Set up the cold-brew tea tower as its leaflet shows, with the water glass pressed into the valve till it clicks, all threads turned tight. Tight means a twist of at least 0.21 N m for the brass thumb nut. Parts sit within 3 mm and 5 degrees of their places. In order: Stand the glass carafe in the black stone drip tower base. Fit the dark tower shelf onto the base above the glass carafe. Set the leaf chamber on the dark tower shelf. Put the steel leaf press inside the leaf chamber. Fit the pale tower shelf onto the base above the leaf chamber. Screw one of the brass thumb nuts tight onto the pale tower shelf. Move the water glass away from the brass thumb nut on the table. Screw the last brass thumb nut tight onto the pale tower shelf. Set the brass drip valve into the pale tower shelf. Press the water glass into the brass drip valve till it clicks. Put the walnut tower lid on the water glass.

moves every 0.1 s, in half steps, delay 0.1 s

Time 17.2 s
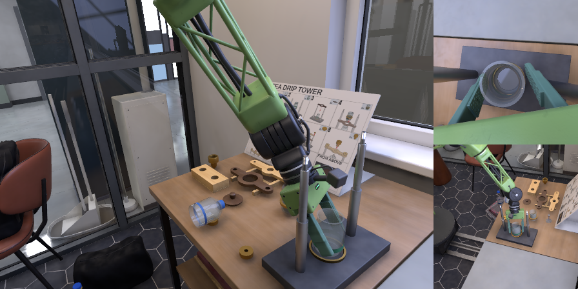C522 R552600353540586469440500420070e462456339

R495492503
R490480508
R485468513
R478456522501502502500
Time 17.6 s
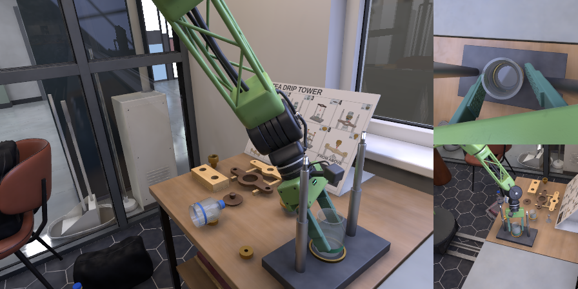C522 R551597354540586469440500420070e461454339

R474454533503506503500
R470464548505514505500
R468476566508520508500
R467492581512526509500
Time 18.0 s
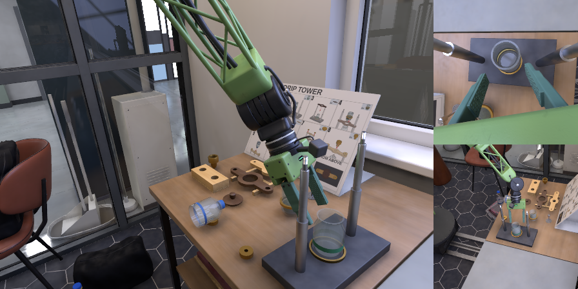C522 R544588363536588469434500425070e455447342

R466500584514530511521
R466504591513532513500
R466504593514532511500
R466506593516532510500
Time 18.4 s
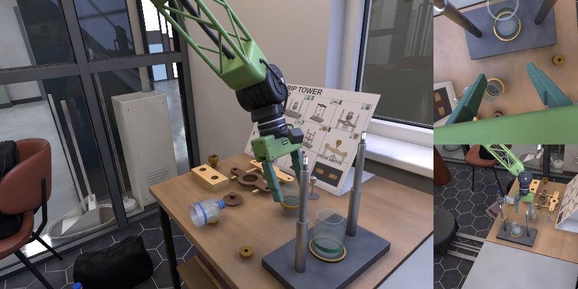C522 R537588383521594472418501443084e452451351

R468508591516532510500
R470514592517532508500
R470518594517532506500
R470522594519532505500
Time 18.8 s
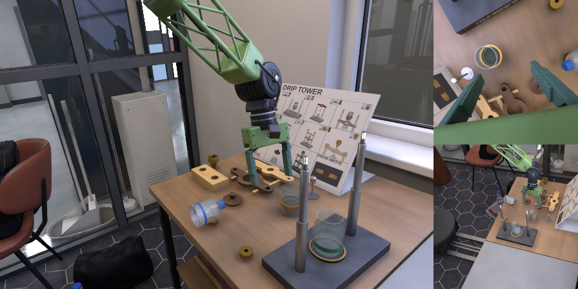C522 R529590404509598480406501465091e450458360

R470524592519532505500
R473524590519532505500
R475522589518530502500
R478518575516526502500
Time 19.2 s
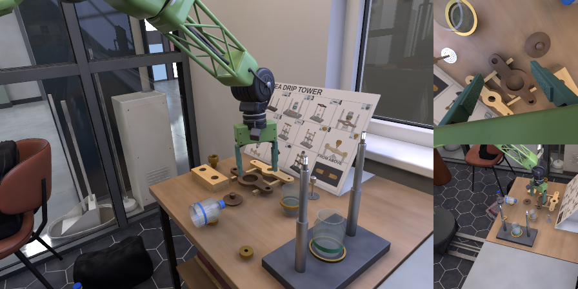C522 R523595424502600492401501489091e448466367

R482514557514520503500
R492508533508512502500
R496504516504506501500
R499504506
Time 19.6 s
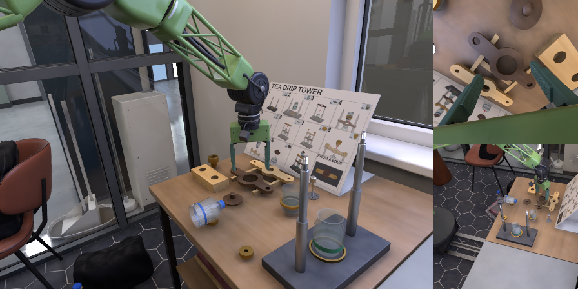C522 R520597435500600499400500502091e446471372

hold
hold
hold
R499504498
R499512498
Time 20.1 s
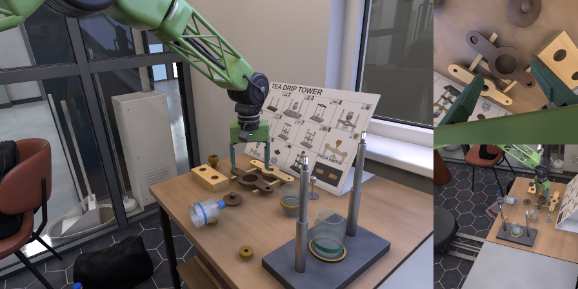C522 R520598435499600500400499503091e446472372

R499526498500500498500
R499540498
R498542500
R500534500500502500500
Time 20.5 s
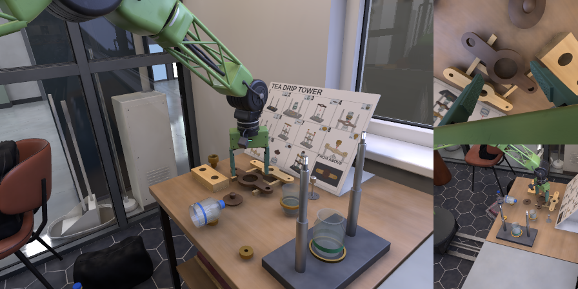C522 R519603435500600500400500503091e447474373

R500520500
R500510500
hold
R500500500500500500478
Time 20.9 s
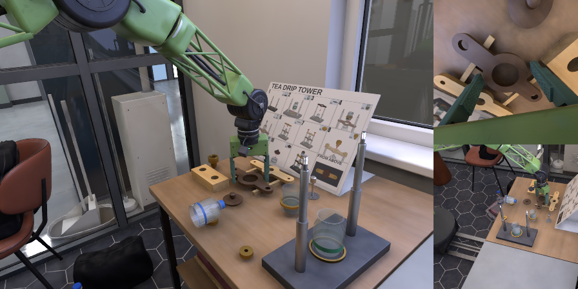C522 R519608435500600500400500503091e448478373

hold
hold
hold
hold
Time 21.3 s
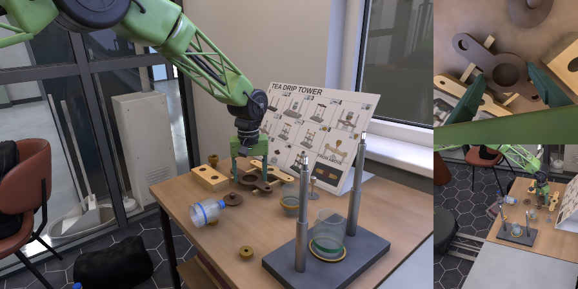C522 R519608435500600500400500503079e448478373

hold
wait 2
R500498500
R500492500
R501480496500498500500
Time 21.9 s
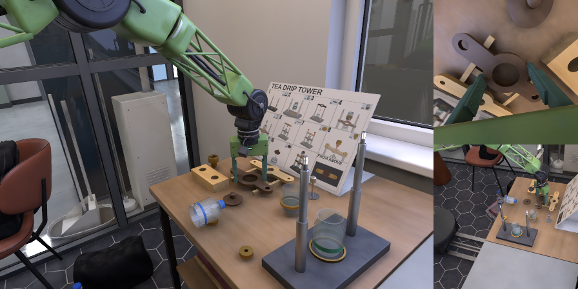C522 R519608435500600500400500503078e448478373

R504468491500494500500
R509454479500486500500
R512442468500480500500
R517436455500474500500
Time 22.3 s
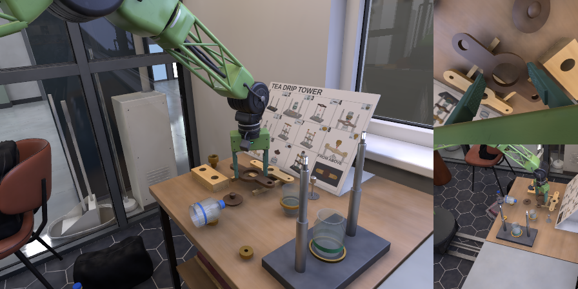C522 R520603433500600500400500500078e447472371

R521436447500468500500
R522436443500466500500
R522434443498464500500
R522436441498464501500
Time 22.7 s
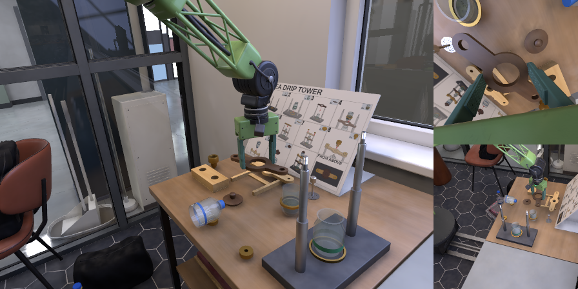C522 R524587422501600501403501475078e448459363

R522438441500464502500
R522436441500464500500
R522436443500466500500
R522436443500466500500
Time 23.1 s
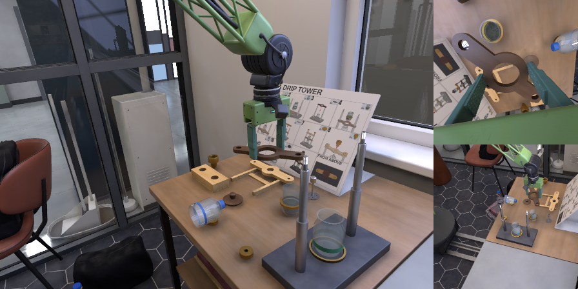C522 R529573408500600500414500449078e449447353

R522436441498464500500
R522434441498464500500
R522436443500466500500
R522438441500466502500
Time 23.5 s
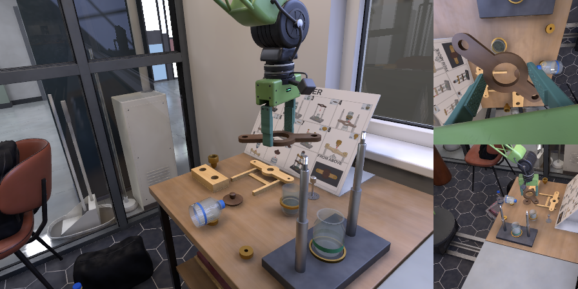C522 R534559396501600500432500427078e449437343

R522438441500464500500
R524444440500464500500
R523452436500466500500
R527470430500466500500
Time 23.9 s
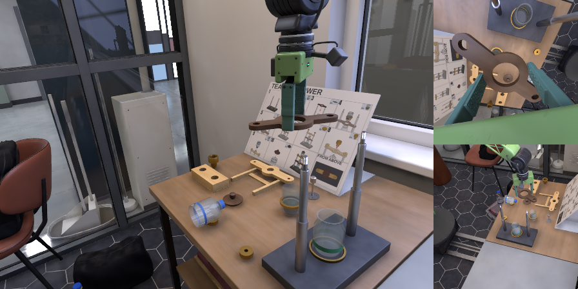C522 R539545382500600500454500411078e449429334

R528482426498464500500
R530492425498466500500
R527498428500468500500
R523500438500474500500
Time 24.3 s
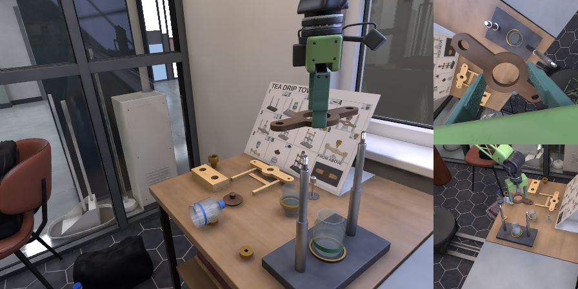C522 R545540366500600500480500402078e451425324

R517500453500482500500
R511500472500488500500
R505500487
R501500496498498500500
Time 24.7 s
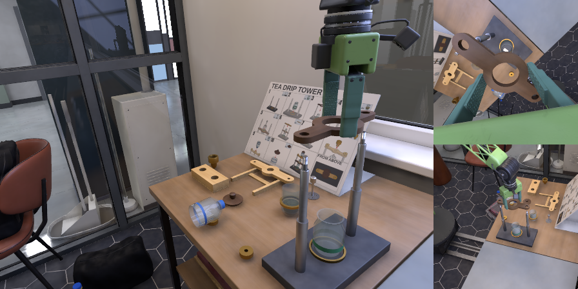C522 R549540356500600500495500400078e453425317

hold
R500500500500500500500
hold
hold
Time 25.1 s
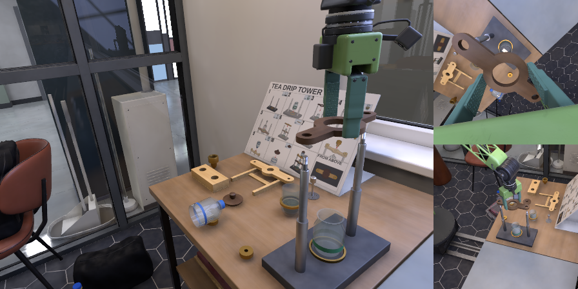C522 R550541355500600500496500400078e454425317

hold
R500504500
R500510500
R500514500501500502500
R500518500
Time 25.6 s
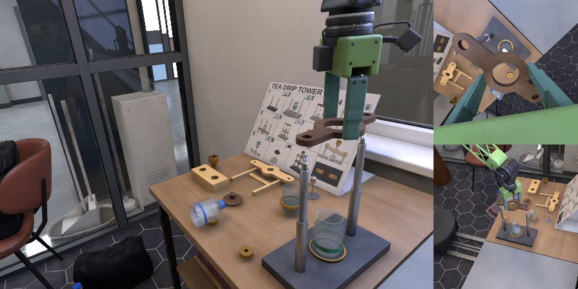C522 R550541355500600500496500400078e454425317

R500522500
R500524500
R500524500
R500526500
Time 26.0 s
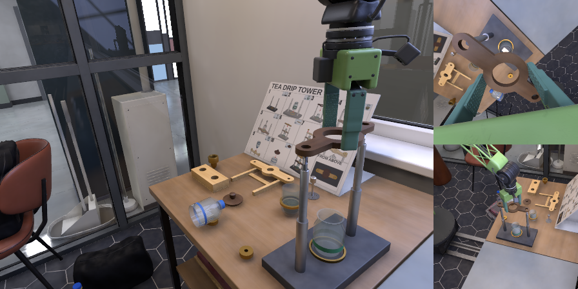C522 R549546355499600501496500400078e455428318

R500526500
R500524500
R500526500
R500532500
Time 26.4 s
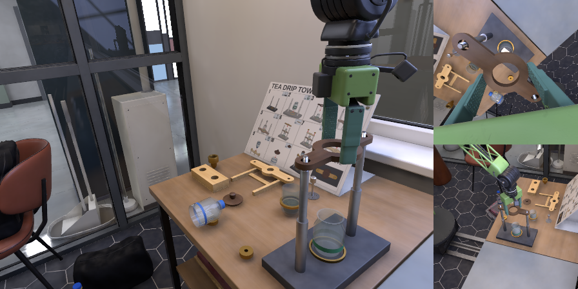C522 R549552355499600500496500400078e457430318

R500538500
R500544500
R500548500
R500550500
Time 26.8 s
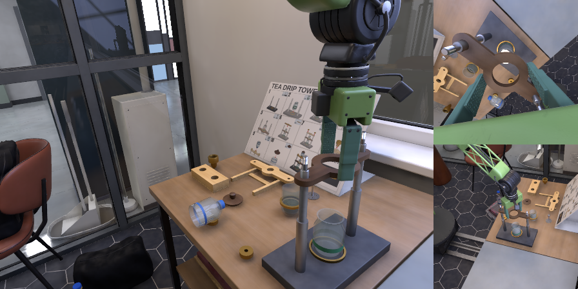C522 R549560355499600501496501400078e459435319

R500548500
R500546500
R500542500
R500532498
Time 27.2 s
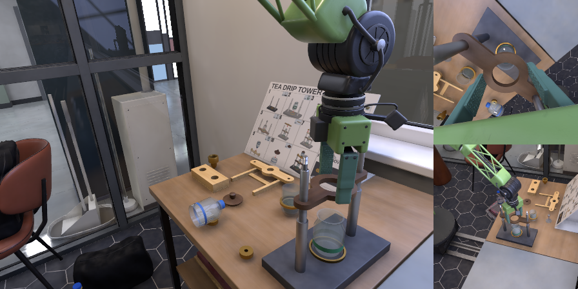C522 R549571355499600500496500400078e463441320

R500524498
R500516500
R500512500
R500506500
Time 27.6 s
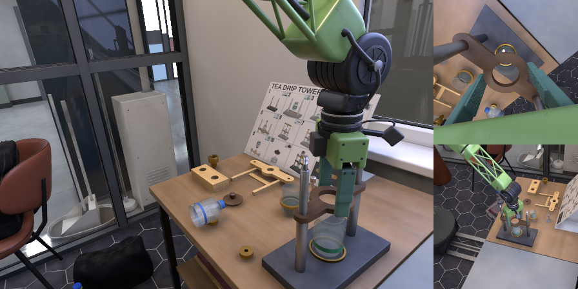C522 R549577355499600501496501400078e464444321

hold
hold
R500502500500500500512
hold
hold
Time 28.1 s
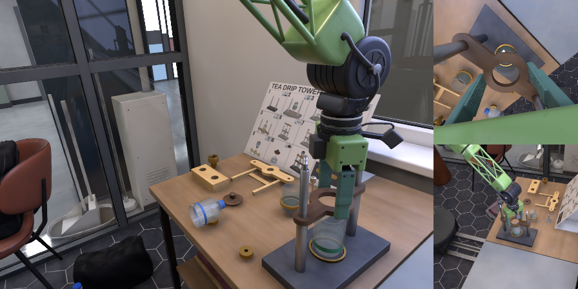C522 R549578355499600501496501400078e464444321

hold
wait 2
R500496500
R500492500
R500484500
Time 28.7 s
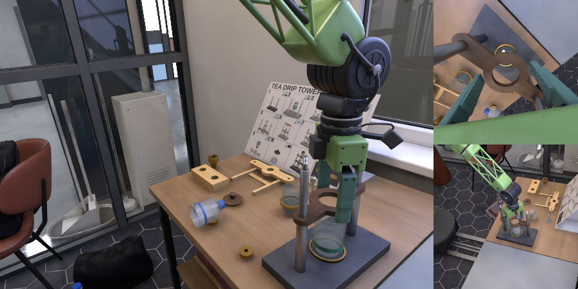C522 R549578355499600501496501400091e464444321

R499476506500500498500
R498468518499500494500
R494468534499500487500
R489478555498500481500
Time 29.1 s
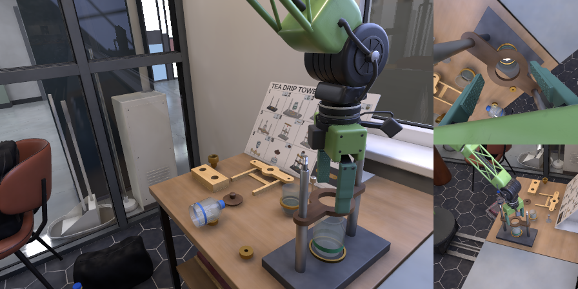C522 R549573357502600501496501400091e462441322

R487486573498500475482
R484496585498500473500
R486504587499500471500
R488514579499498469500
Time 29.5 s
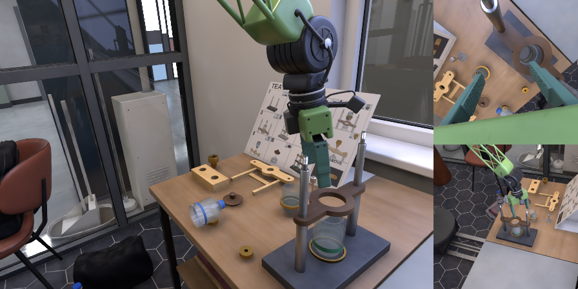C522 R546569372519598499496500400082e454435332

R488526569499498471500
R491532555500500475500
R494536542499500479500
R494536534498500481500
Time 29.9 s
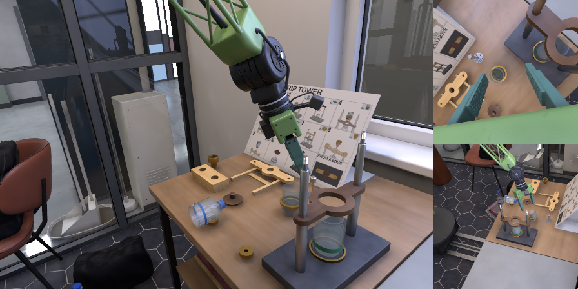C522 R544573386537593499497500400073e448436344

R495538532500500482500
R497536532500500484500
R499528522499500487500
R499518512500500492500
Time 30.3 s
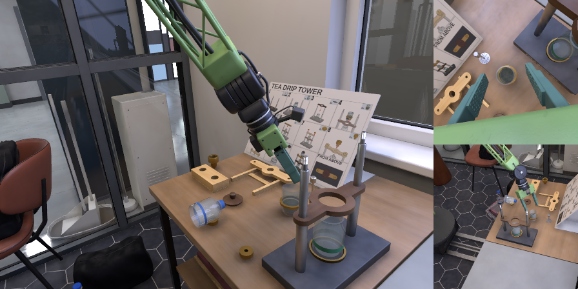C522 R543582395551586498497500400073e447442352

R499506506
hold
hold
hold
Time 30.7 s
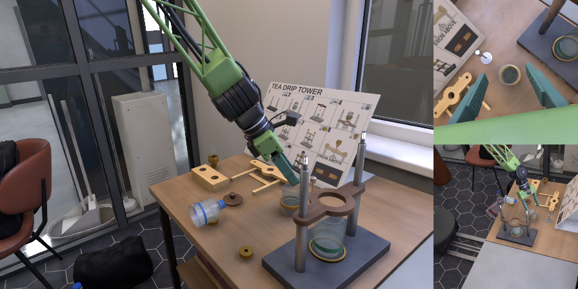C522 R543585397554584498497500400073e447444354

R500504498
R502512499
R505526497500498500500
R505542497
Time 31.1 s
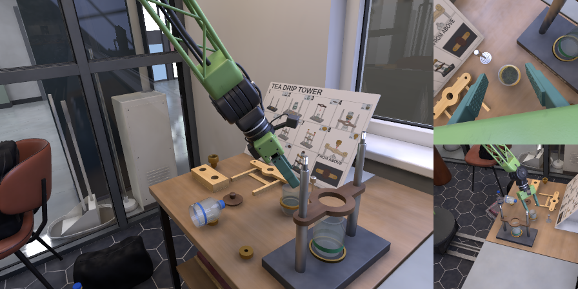C522 R543587396554584498497500400073e447445354

R507552497
R506552499
R506542499
R504532499
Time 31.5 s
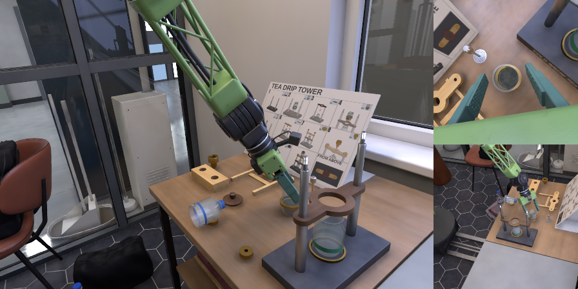C522 R544596396554584499498500400073e451453355

R504518499
R502508500
hold
hold
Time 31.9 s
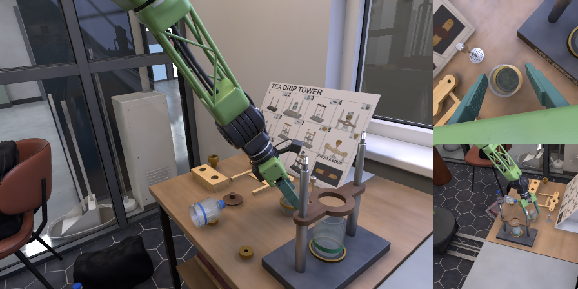C522 R545601396554584499498500400073e452457356

R500500500500500498465
hold
hold
hold
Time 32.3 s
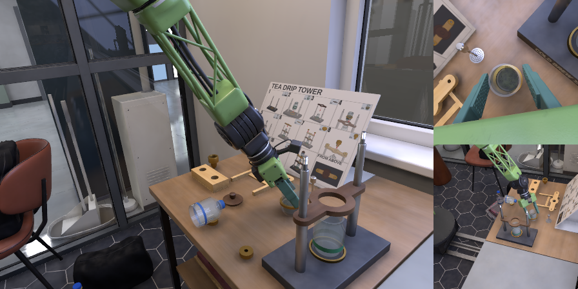C522 R545601396555584499498500400055e452457356

hold
hold
hold
hold
R500496500
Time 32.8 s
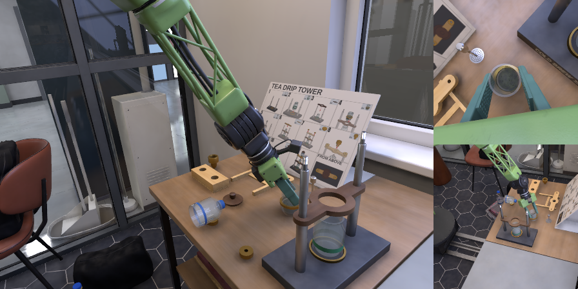C522 R545601396555584499498500400047e452457356

R500490498
R501478496500502500500
R500462492500504502500
R503440480500510502500
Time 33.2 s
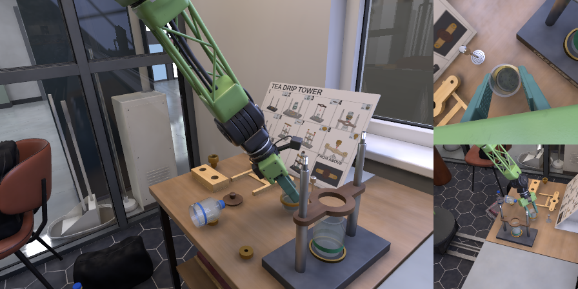C522 R545598395555584498497500400047e452455356

R506424466500514500500
R506416456500520500500
R508412450498524500500
R508410447498526500500
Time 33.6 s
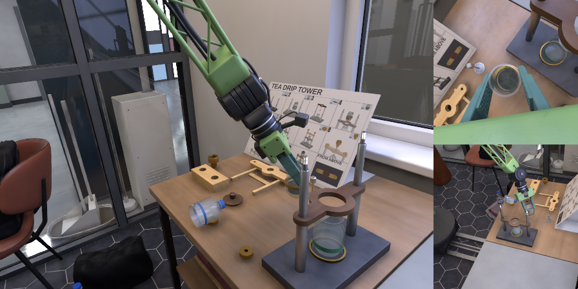C522 R546583389554584493487500401047e448444351

R509412443500526502500
R510422439500526502500
R512436431500526500500
R514460421498526500500
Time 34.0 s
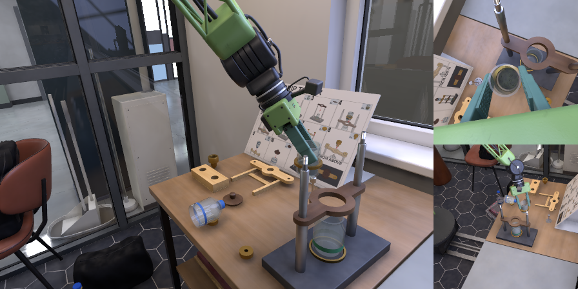C522 R549563374551584481465500406047e445431343

R516476415498524500500
R514490423500520500500
R510496439500516500500
R507500463500510500500
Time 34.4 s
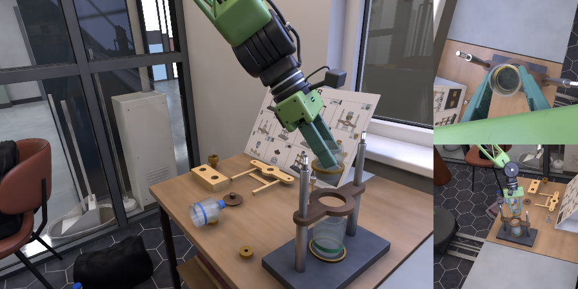C522 R552558357547584473450500413047e447427334

R504500482
R501500494498502500500
hold
R500500502
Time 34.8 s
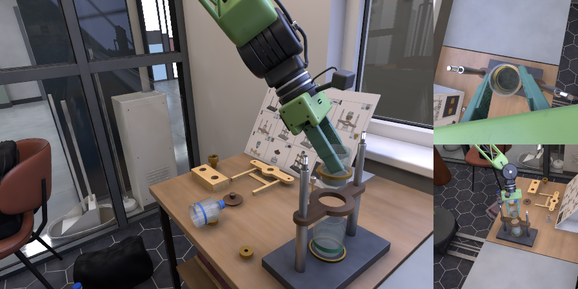C522 R552558353546584471447500415047e448427332

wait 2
R500500500
hold
R500502500
R500506500
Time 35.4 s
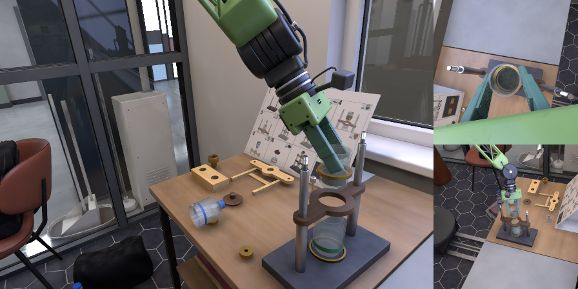C522 R552558353546584471447500415047e448427332

R500512500502500500500
R500516500
R500520500
R500522502
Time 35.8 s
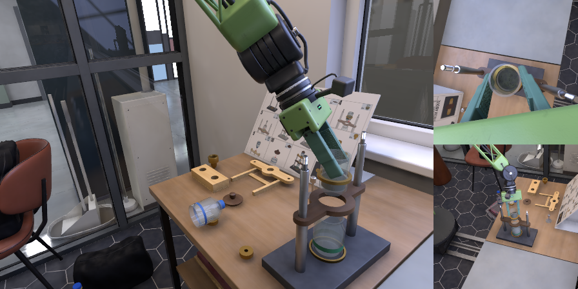C522 R552561353546584471447500415047e449428332

R500524502
R500524500
R500524500
R500524500
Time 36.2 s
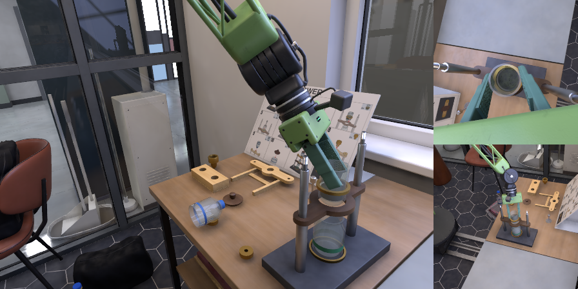C522 R552566353546584471447500415047e451431333

R500524500
R500520500
R500514500
R500508500
